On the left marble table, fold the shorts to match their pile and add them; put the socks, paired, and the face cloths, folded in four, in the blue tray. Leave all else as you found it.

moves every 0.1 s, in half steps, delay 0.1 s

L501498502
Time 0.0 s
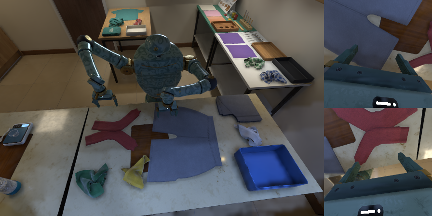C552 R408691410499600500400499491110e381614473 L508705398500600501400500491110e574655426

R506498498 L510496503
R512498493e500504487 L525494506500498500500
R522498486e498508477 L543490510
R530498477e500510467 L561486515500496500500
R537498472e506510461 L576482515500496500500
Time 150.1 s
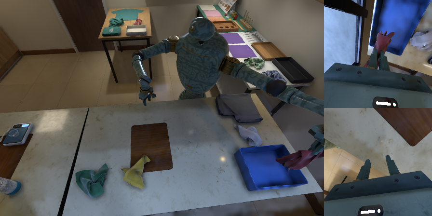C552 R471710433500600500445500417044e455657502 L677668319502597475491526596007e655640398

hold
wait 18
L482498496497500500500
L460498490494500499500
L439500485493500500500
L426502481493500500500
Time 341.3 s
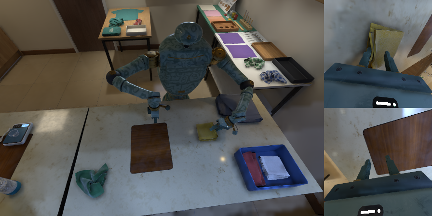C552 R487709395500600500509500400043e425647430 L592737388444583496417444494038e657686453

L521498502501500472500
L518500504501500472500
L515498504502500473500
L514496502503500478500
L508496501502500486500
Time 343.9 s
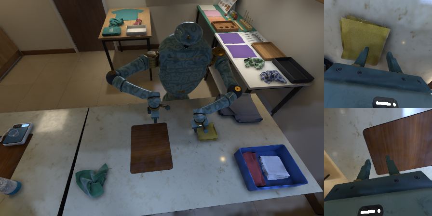C552 R487709395500600500509500400043e425647430 L568735386519598501402519493052e619672422

L500498500
L500500500500502500500
L506510501500502503500
L510520503499504506500
L507528502
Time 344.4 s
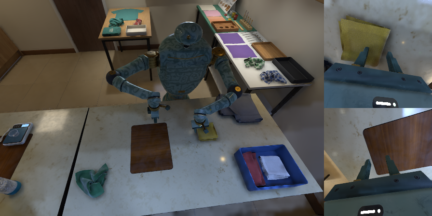C552 R487709395500600500509500400043e425647430 L569737386517599501402517494052e621673423

L503530500
L500524500
L500516503500500500493
L501508502
L504504502500500500491
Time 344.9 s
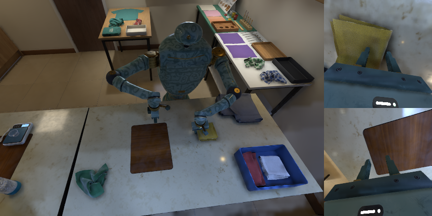C552 R487709395500600500509500400043e425647430 L569743386517599501402517495045e620677424

L504502502
L504502502500500500492
L506502501
L506502501501500502494
L507502502
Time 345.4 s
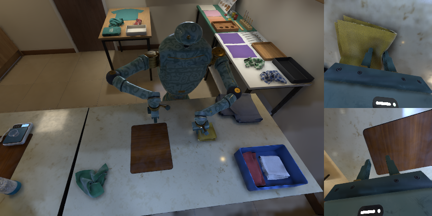C552 R487709395500600500509500400043e425647430 L570743386517599501402517495025e621677424

L507502502500500500492
L507502502
L507504502500500500493
L506504501
L506504501500498500493
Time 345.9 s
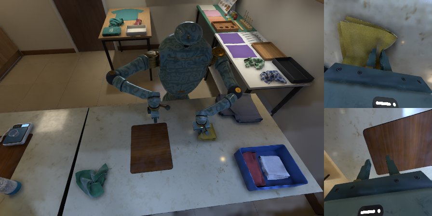C552 R487709395500600500509500400043e425647430 L571742386517599501402517495013e622677425

L508504501500498500493
L508506501500500500495
L507506500500500500495
L506508501
L506508501
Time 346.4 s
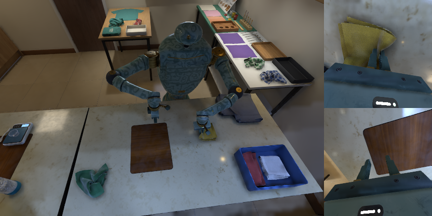C552 R487709395500600500509500400043e425647430 L572742386516599501401516495009e623676425

hold
hold
L506498501
L507488502
L507474502
L510460503500500497500
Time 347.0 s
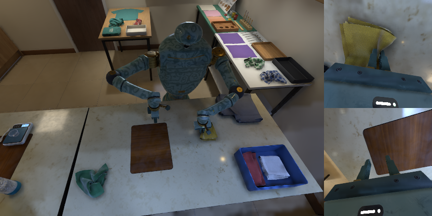C552 R487710395500600500509500400043e425647430 L573740386516599501401516495009e624676425

L512450503500502497500
L517448502502504499500
L522446503502508499500e522474503
L528444504500512500500
L531442502500516500500
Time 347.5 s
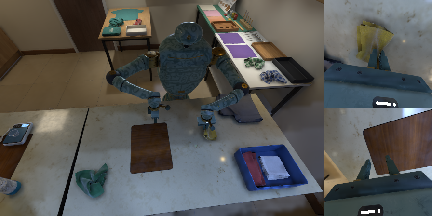C552 R487709395500600500509500400043e425647430 L578727387517599500401517499009e629668425

L533440500500518500500
L533436500501522502500
L533432500502524503500
L534434499502526503500
L532438499501528502500
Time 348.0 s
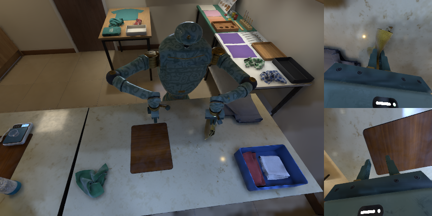C552 R487709395500600500509500400043e425647430 L586710387514599497403514518008e638659428

L529442498500532500500
L527442500500534500500
L527446500501536502500
L526448501501536502500e520488513
L522454503502532499500e516492511
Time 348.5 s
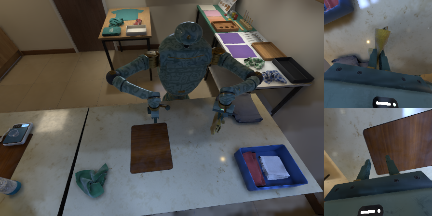C552 R487709395500600500509500400043e425647430 L595694386511599493414513549008e646652432

L518462501502528499500e512490509
L514470499500522500500
L510478500500516500500
R500500500 L506488501500510500500
L501496502
